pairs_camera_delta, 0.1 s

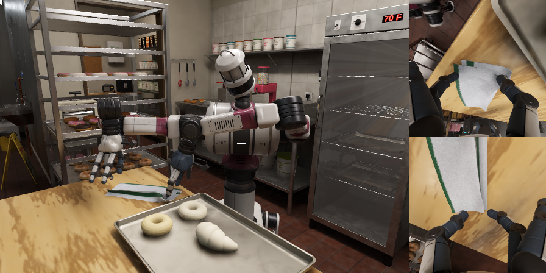R -327 131 985, 0 97 24, -24 24 -94, 36, tips 0 -27 145, 23 102 129, 0 26 147, -23 102 129. L -113 184 985, -32 91 28, -25 21 -95, 72, tips 0 46 145, 23 -103 129, 0 -44 146, -23 -101 131. Camera 1350, 0 -97 -24

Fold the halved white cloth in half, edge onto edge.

R: position x=+0 y=+0 z=+0 grip=-1 thumb thumb_x=+0 thumb_y=+0 thumb_z=+0 index index_x=+0 index_y=+0 index_z=+0 middle middle_x=+0 middle_y=+0 middle_z=+0 ring ring_x=+0 ring_y=+0 ring_z=+0 | L: position x=+0 y=+5 z=+1 rotation rx=-0.1 ry=-0.1 rz=+0.0 grip=+1 thumb thumb_x=+0 thumb_y=+0 thumb_z=+0 index index_x=+0 index_y=+0 index_z=+0 middle middle_x=+0 middle_y=+0 middle_z=+0 ring ring_x=+0 ring_y=-2 ring_z=-2
